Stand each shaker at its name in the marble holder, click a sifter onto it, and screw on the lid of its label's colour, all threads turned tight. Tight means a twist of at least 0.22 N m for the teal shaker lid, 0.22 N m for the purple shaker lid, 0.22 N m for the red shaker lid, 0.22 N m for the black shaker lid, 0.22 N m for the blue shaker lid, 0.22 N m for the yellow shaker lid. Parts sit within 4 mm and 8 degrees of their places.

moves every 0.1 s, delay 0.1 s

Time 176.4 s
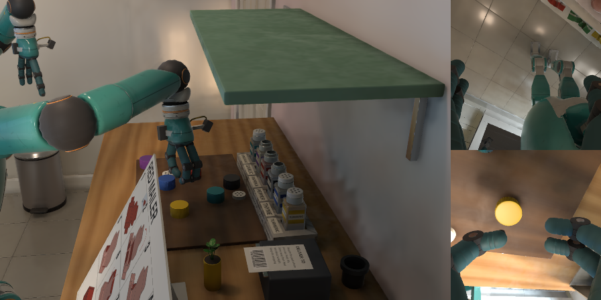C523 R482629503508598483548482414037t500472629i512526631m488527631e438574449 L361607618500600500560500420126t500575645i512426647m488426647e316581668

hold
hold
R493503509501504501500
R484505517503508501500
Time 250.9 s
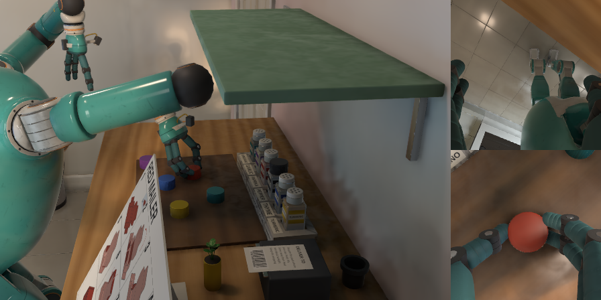C523 R484646556546585473450499413034t500475644i512525646m488527646e488575508 L393607631500600501560500420126t500575645i512426647m488426647e349581681

R503486500499500498500t500521492i500482495m500480494
R506492499497500497500
R513502497495500495500t500522492e500499506
R519510496494499493500e500499508
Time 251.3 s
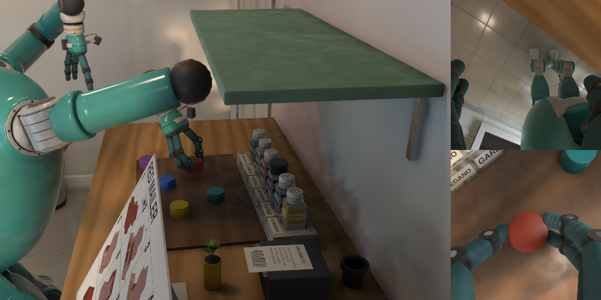C523 R487641556548583471450499413034t500475644i512525646m488527646e487573507 L393607631500600501560500420126t500575645i512426647m488426647e349581681

R521509495494498494500e499496505
R519504493496496496500e498495497
R520496491498494497500
R522490487500492499500
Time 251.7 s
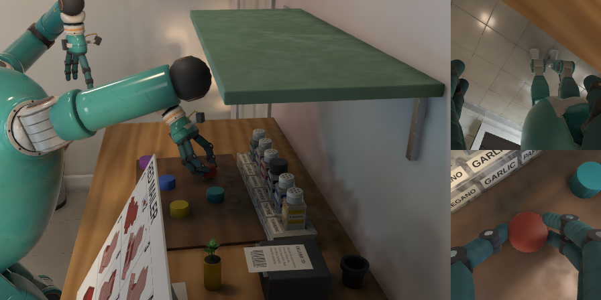C523 R496644553556576467454496411034t500475645i512525646m488527646e487571508 L393607631500600501560500420126t500575645i512426647m488426647e349581681

R526481483501488501500
R529473479502484503500
R530469477503483504500
R529467477504483505500
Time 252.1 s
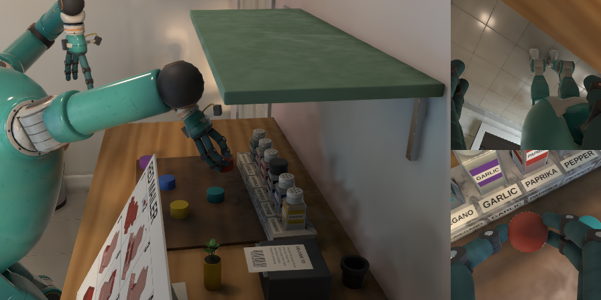C523 R506636547559577478469496405034t500475645i512525646m488527646e483569490 L393607631500600500560500420126t500575645i512426647m488426647e348581681

R529466478503483506500
R529468480502484506500
R524474484502487504500
R517482488501490503500
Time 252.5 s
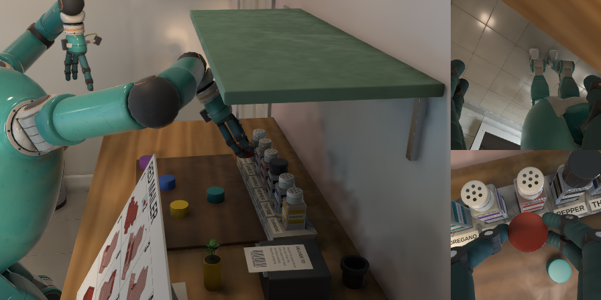C523 R520620536555583497495500400034t500475645i512525646m488527646e473571467 L393607631500600500560500420126t500575645i512426647m488426647e348581681

R508490494
hold
hold
R500500500500500500500
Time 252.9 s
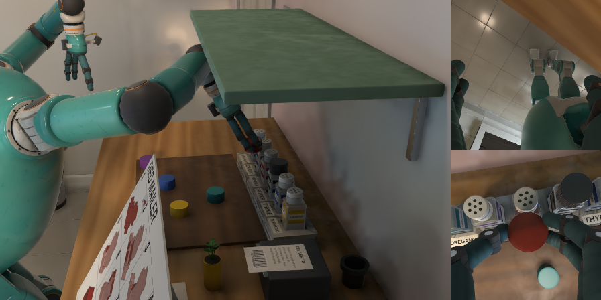C523 R523617534554584501502500400034t500475645i512525646m488527646e471572462 L393607631500600501560500420126t500575645i512426647m488426647e348581681

hold
hold
R512499500
R524499500
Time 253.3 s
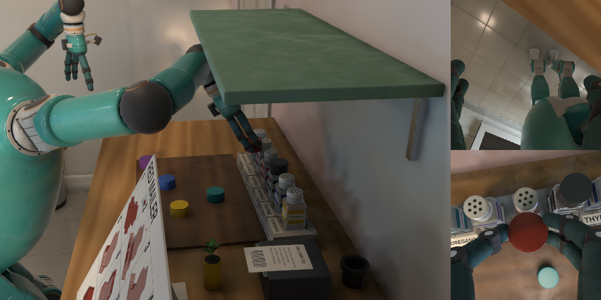C523 R524617534554584501502500400034t500475645i512525646m488527646e470572462 L393607631500600501560500420126t500575645i512426647m488426647e349581681

R527499500500499501500
R523499500
R514501500500500502500
R505504501500500504500
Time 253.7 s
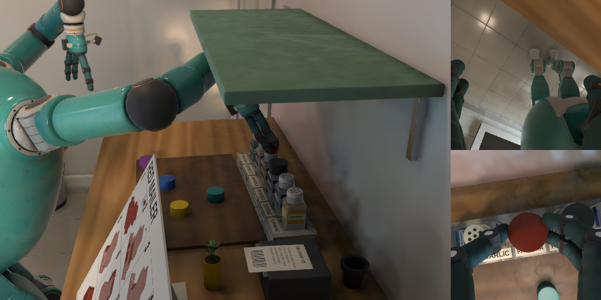C523 R534616534553585501503500400034t500475645i512525646m488527646e473571465 L393607631500600501560500420126t500575645i512426647m488426647e349581681

R501507500500500504500
R500507500
R500505500
hold
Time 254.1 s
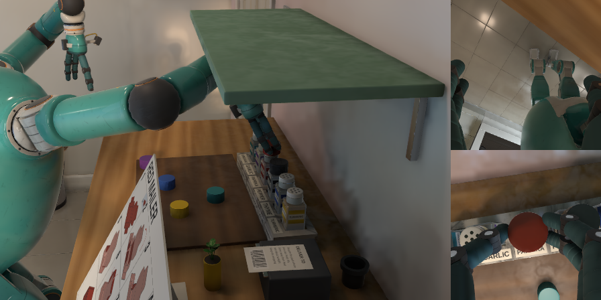C523 R535619534549587501503500400034t500475645i512525646m488527646e474571466 L393607631500600501560500420126t500575645i512426647m488426647e349581681

hold
hold
R500503500
R500507499
R500509499
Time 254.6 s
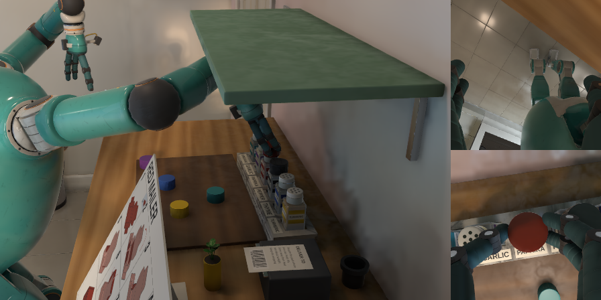C523 R535620534549587501503500400034t500475645i512525646m488527646e474572466 L393607631500600501560500420126t500575645i512426647m488426647e349581681

R500508500
R500505500
hold
R500502500t500525491i500479493m500477493
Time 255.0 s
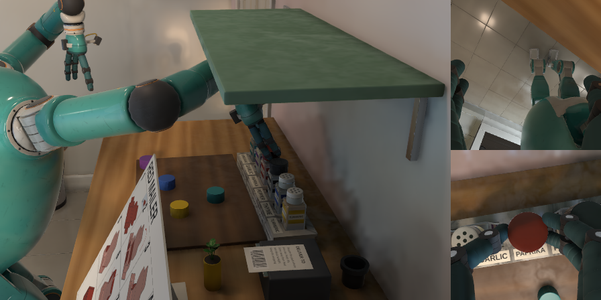C523 R535623534549587501503500400034t500475645i512525646m488527646e474572466 L393607631500600501560500420126t500575645i512426647m488426647e349581681

R500502500500500500500t500528489i500477491m500474491
Rt500523492i500481494m500479494
R500500500t500508498i500494499m500493499
R499499500t500500499i500501500m500501500
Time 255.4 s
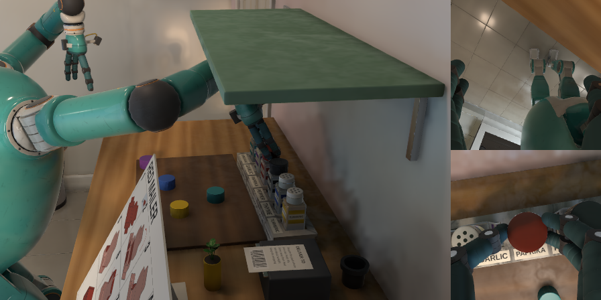C523 R535623534549587501503500400034t500474645i512525646m488526646e474572466 L393607631500600501560500420126t500575645i512426647m488426647e348581681

R499499500t500498500i500503500m500503500
R500499500500502501500t500498500i500503500m500504500 L500500500
R501501501500510507500t500497500i500504500m500504500
R502503502501519513500t500495500i500505500m500504500
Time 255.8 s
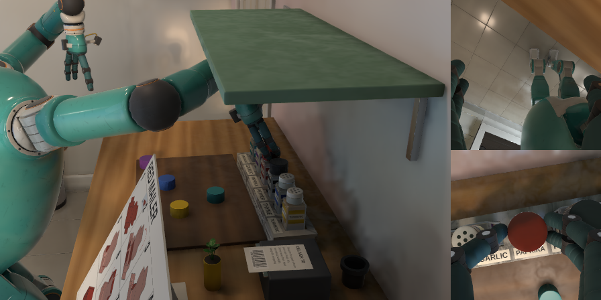C523 R535622533547588500500500400041t500471645i512528647m488530646e474572466 L393607631500600501560500420126t500575645i512426647m488426647e349581681

R503503502502524516500t500496500i500504500m500502500e512493526
R503503501504524517500
R503502500505521516500
R503503499506517516500
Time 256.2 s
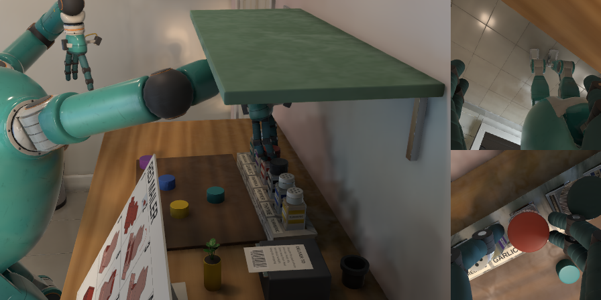C523 R535624534523597492466500406048t500467645i512532647m488532646e479570477 L393607631500600501560500420126t500575645i512426647m488426647e348581681

R502502500507510516500
R502500500506500514500
R501499500504483508500
R500500500502467503500
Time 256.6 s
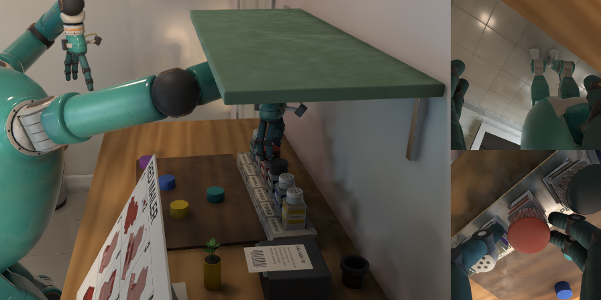C523 R536625534502600498456500410048t500467645i512532647m488532646e482571482 L393607631500600501560500420126t500575645i512426647m488426647e348581681

R499501499500456500500
R500500500500449499500e500500500
R500500499501446500500
R500500500501445500500
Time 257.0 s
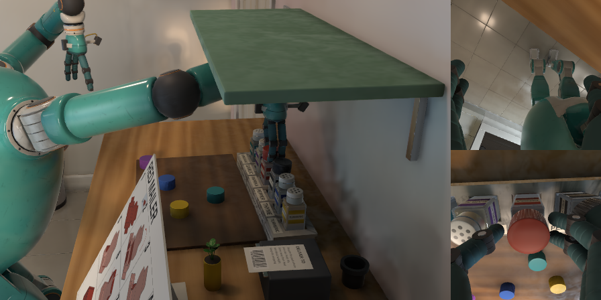C523 R535625534500600500525500403048t500467645i512532647m488532646e482572482 L393607631500600501560500420126t500575645i512426647m488426647e348581681

R500501499501445500500
R500502499501445500500m500502501e500501499
R500500499501445500500
R499499500501445499500
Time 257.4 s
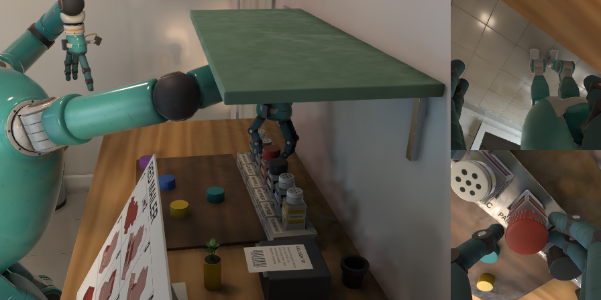C523 R535625533500600500588500453048t500467645i512532647m488533647e482573482 L393607631500600501560500420126t500575645i512426647m488426647e349581681

R500500499500446499500
R500500499500448500500e500500500
R501500500500460500500
R500500500501473500500
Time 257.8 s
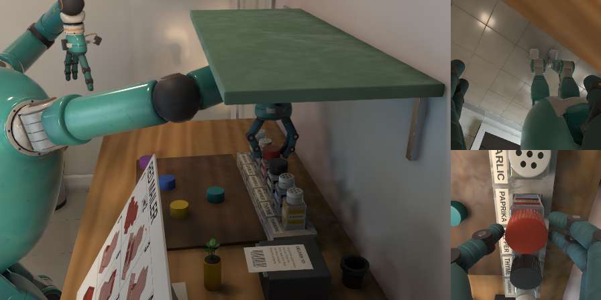C523 R535625533500600500596500528049t500467645i512532647m488533647e482574482 L393606631500600501560500420126t500575645i512426647m488426647e348581681

R500501500500487500500
R500500500500496500500
hold
hold
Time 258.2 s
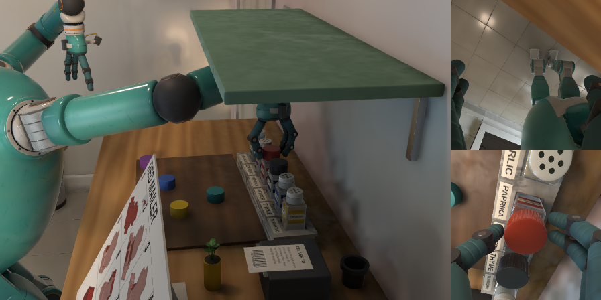C523 R535625533500600500590500545049t500467645i512532647m488533647e482574482 L393607631500600501560500420126t500575645i512426647m488426647e348581681

hold
hold
Re502506500
hold
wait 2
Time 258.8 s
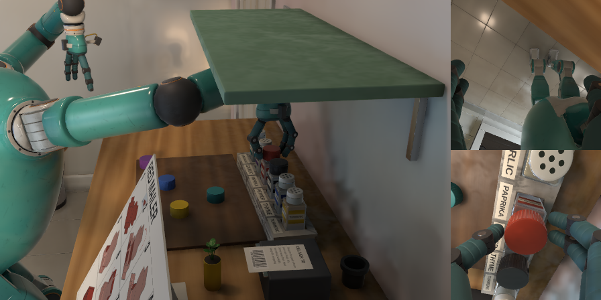C523 R535625533500600500590500544049t500467645i512532647m488533647e483575481 L393607631500600501560500420126t500575645i512426647m488426647e349582681

hold
Rt500502500i500498500m500497499
R499500500t500504500i500495500m500494499
Rt500504500m500495500
Rt500504500i500495500m500496500
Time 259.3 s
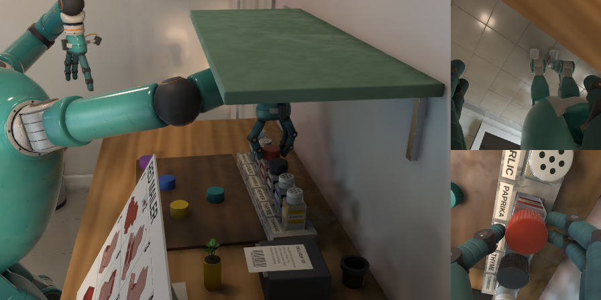C523 R535625533500600500590500544043t500469645i512530647m488530646e483575481 L393607631500600501560500420126t500575645i512426647m488426647e349581681

Rt500504500i500495500m500496500
R500500500500503500500t500504500i500495500m500495500
R500500500500517500500t500499500i500495500m500501500
R500500501500532500500t500506499i500496499m500495499
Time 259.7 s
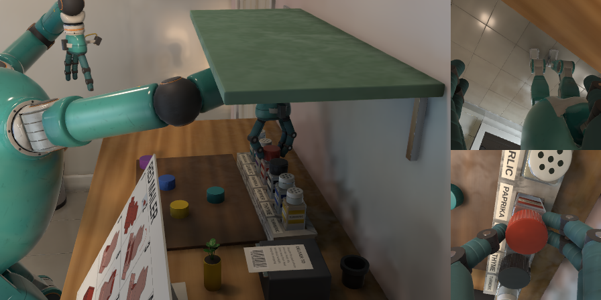C523 R535625533500600500592500540037t500472645i512525647m488527647e483575481 L393607631500600501560500420126t500575645i512426647m488426647e349581681

R500501501500544501500t500520494i500486496m500485496
R500501500499551501500t500525491i500483494m500481495
R500500500499555500500i500482494
R500500501499555500500t500524490i500480493m500480494
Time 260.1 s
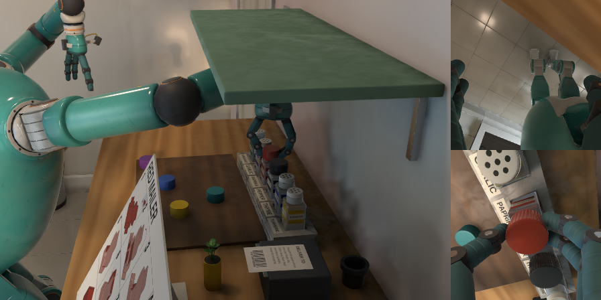C523 R535625533500600500596500473034t500474645i512524646m488526646e483575482 L393607631500600501560500420126t500575645i512426647m488426647e349581681

R500500501500555500500t500525490m500479493
R500500501500554500500i500479493
R500500500499554500500t500526490e500496502
R500500500499555501500t500527489i500478492m500478493
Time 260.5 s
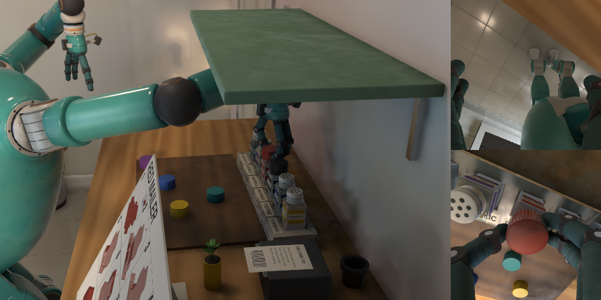C523 R535625534500600500555500417033t500475645i512524646m488526646e483575481 L393607631500600501560500420126t500575645i512426647m488426647e349581681

R500501500500555500500
R500501500500555500500t500528488i500477492m500477492
R500500500499555501500
R501501500499554501500t500530487i500475491m500475491e500496503
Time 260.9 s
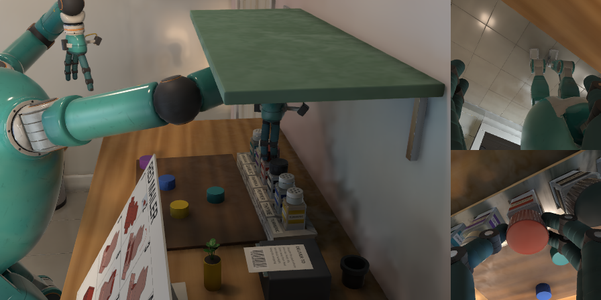C523 R535625534500600500466500406033t500475645i512524646m488526646e482574482 L393607631500600501560500420126t500575645i512426647m488426647e349581681

R500501500499554500500t500531486
R500500500499555500500t500532485i500473490m500473490
R500500499499555500500
R500501499500554500500
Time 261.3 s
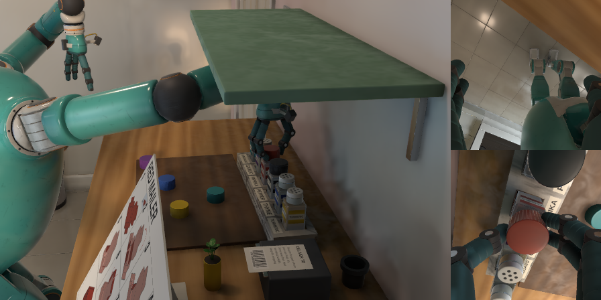C523 R536625534500600500413500451033t500475645i512524646m488526646e482573482 L393607631500600501560500420126t500575645i512426647m488426647e349581681

R499500499500554500500
R499500500500555501500e499496501
R500500500499555501500
R500500500499555501500
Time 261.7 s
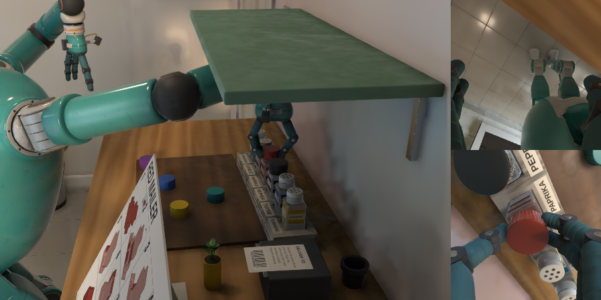C523 R536625533500600500408500540033t500475645i512524646m488526646e482573482 L393607631500600501560500420126t500575645i512426647m488426647e349581681

R499500500500555500500
R499500499500554500500
R499500500500554500500
R500500500500554501500e499496501
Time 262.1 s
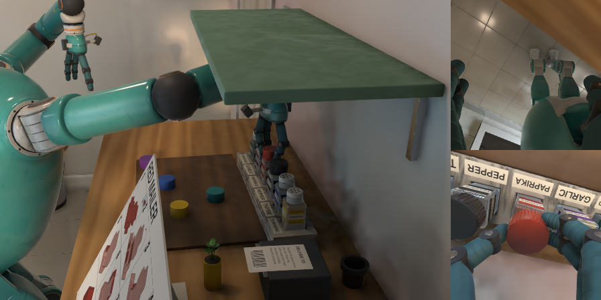C523 R535625533500600500466500594033t500475645i512524646m488526646e482572482 L393607631500600501560500420126t500575645i512426647m488426647e349581681

R500500500500551501500
R500500501499543500500
R499500500500526500500
R500500500500510500500
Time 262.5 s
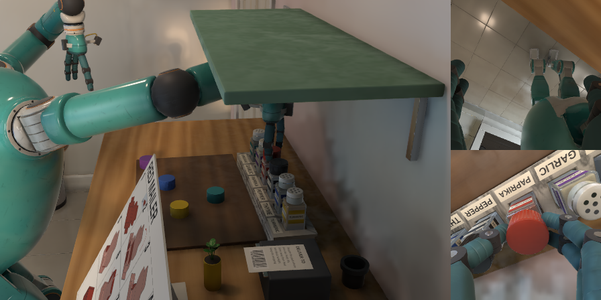C523 R535626533500600500534500594033t500475645i512524646m488526646e482571482 L393607631500600501560500420126t500575645i512426647m488426647e349581681

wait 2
R500499500t500525490i500479493m500479493
Rt500509497i500493498m500493498
R500498500t500499500i500501500m500501500
R500498500500497500500t500498500i500502500m500502500
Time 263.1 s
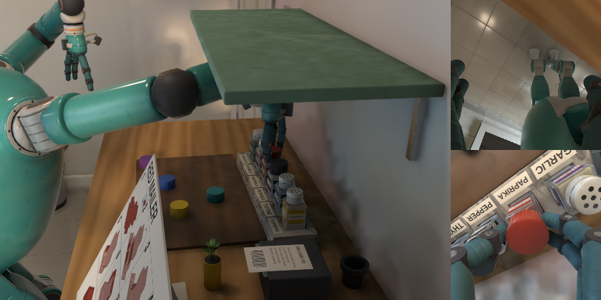C523 R535625533500600500537500593034t500475645i512525647m488526646e482571482 L393607631500600501560500420126t500575645i512426647m488426647e349581681

R500498500500483500500t500497500i500503500m500503500
R500499500501467500500t500497500i500504500m500504500
R500499500501455500500t500495500i500505500m500504500
R500500499500449500500m500502500
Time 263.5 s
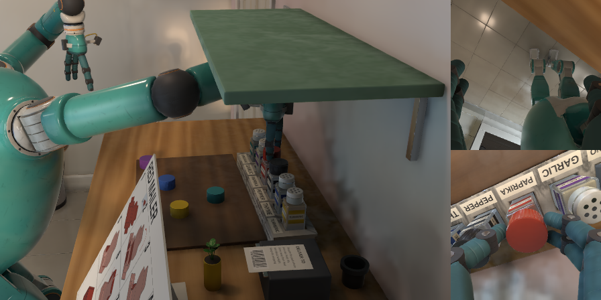C523 R535625533500600500513500599041t500471645i512528647m488529647e482572482 L393607631500600501560500420126t500575645i512426647m488426647e349581681

R501500500500446500500m500501500e500500501
R501500501501446500500
R500500501501446500500
R500501500500446500500
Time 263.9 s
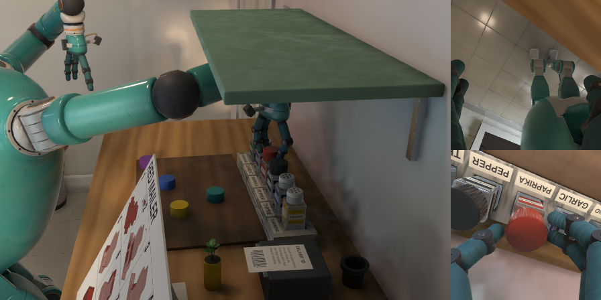C523 R535625533500600500447500585047t500467645i512532647m488531647e482572482 L393607631500600501560500420126t500575645i512426647m488426647e349581681

R500500500501445500500
R501500501501445500500e500499501
R500500500501446499500
R500500501501445499500
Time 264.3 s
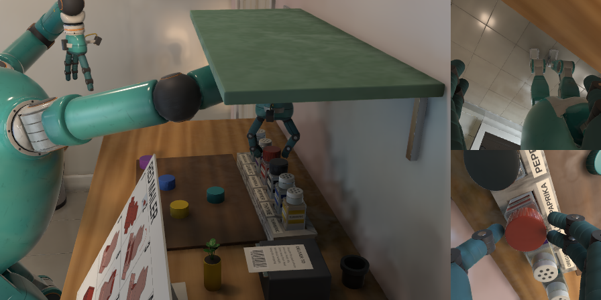C523 R536625533499600500400500509048t500467645i512532647m488532647e482573482 L393607631500600501560500420126t500575645i512426647m488426647e349581681

R500500501500445500500
R500500501500445500500
R499500500501446500500e500499500
R499500500501446500500
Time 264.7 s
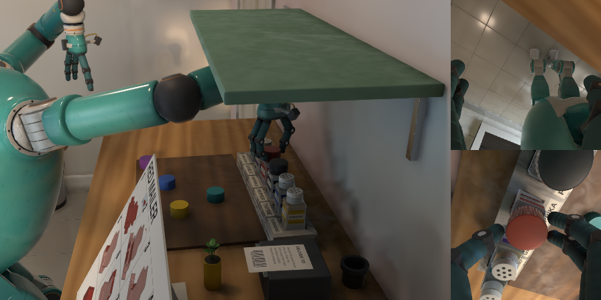C523 R536625534500600500426500433048t500467645i512532647m488532647e483574482 L393607631500600501560500420126t500575645i512426647m488426647e348581681

R499500500501445499500
R499500500501445499500
R500500500500446500500
R500501499500446500500
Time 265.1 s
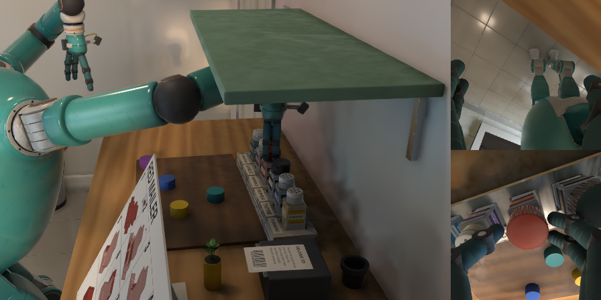C523 R535624534501600500498500400047t500467645i512532647m488532647e482574482 L393607631500600501560500420126t500575645i512426647m488426647e349581681

R500501499501445500500e500500499
R500500499501445500500
R500501499501445500500
R500501499501446500500
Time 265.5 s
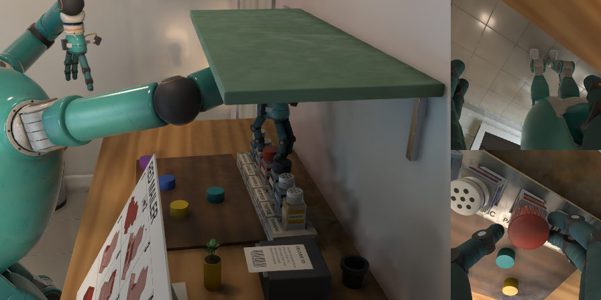C523 R535624534500600500572500430047t500467645i512532647m488531647e483575482 L393607631500600501560500420126t500575645i512426647m488426647e349581681

R500500499501445500500e500499500
R500500500500447500500
R500499500500457500500
R500500500501470500500
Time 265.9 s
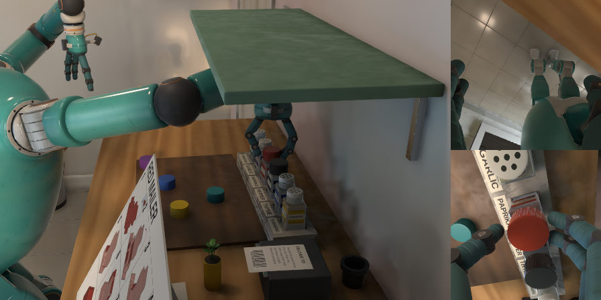C523 R535625533500600500600500504047t500467645i512532647m488531647e483575481 L393607631500600501560500420126t500575645i512426647m488426647e349581681

R500501499501484500500
hold
R500500500
R500499500500500500500
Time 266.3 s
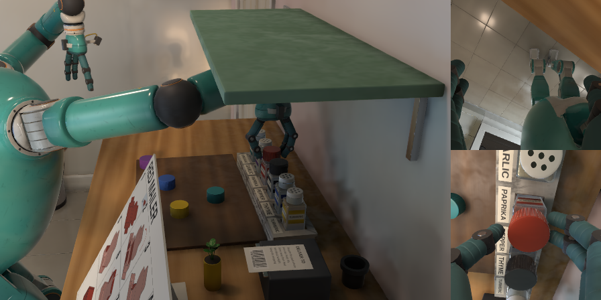C523 R535625533500600500595500532047t500467645i512532647m488531647e483576481 L393607631500600501560500420126t500575645i512426647m488426647e349581681

hold
R500500500t500503501i500496500m500496500
R501500501t500504501i500495500m500495500
R501500502t500504500i500495500m500495500
